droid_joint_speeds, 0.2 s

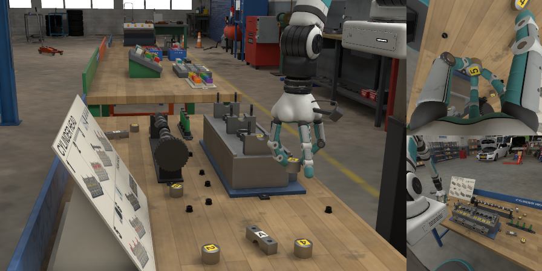R joints -39 48 105 0 26 60, 455 326 141, 1 0 -100, 94 -35 0, 29, tips 0 -22 145, 99 -32 140, 13 18 145, -13 18 145, -99 -32 140. Torso joints 862. Base. Camera 816 1286 466, -16 -95 -26, -99 16 1

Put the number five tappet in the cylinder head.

[0.25, -0.54, 0.44, 0.01, 0.08, -0.31, 0.91, 0.000, 0.000, 0.000, -0.023, 0.006, 0.011, 0.000, 0.000, 0.000, 0.000, 0.000, 0.000, 0.023, 0.006, 0.011, 0.000, 0.000, 0.000, 0.00]
